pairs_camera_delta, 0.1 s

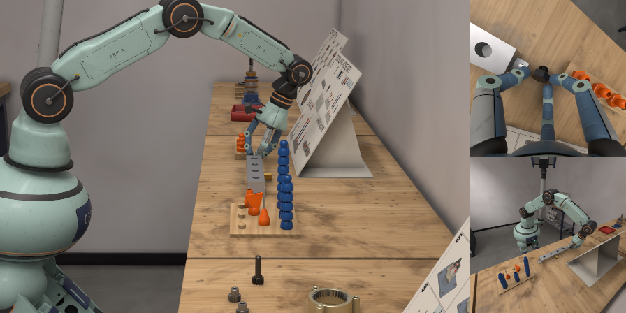R 55 -6 2113, -42 88 22, -3 -26 97, 27, tips 0 -40 146, 10 6 146, -11 6 147. Base. Camera 1410, 0 -97 -25

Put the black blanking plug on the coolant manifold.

position x=+0 y=+0 z=+0 rotation rx=+0.0 ry=+0.0 rz=-0.1 grip=-1 thumb thumb_x=+0 thumb_y=+4 thumb_z=+0 index index_x=+0 index_y=+0 index_z=+0 middle middle_x=+0 middle_y=+0 middle_z=+0 | base forward=+0 left=+0 turn_left=+0.0
